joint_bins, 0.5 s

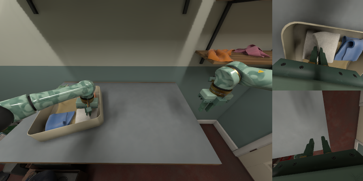R joints 120 64 -119 107 -112 94 11, 453 -355 178, 0 0 -100, -1 -100 0, 26. L joints 80 43 -88 87 108 -114 96, 510 309 65, -6 25 -97, -23 94 25, 6. Torso joints 332. Base. Head 0 40. Camera 153 0 558, 77 0 -64, 0 -100 0

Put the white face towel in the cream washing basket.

128 128 128 128 128 128 128 60 127 129 129 129 127 131 126 12 128 128 128 128 128 128
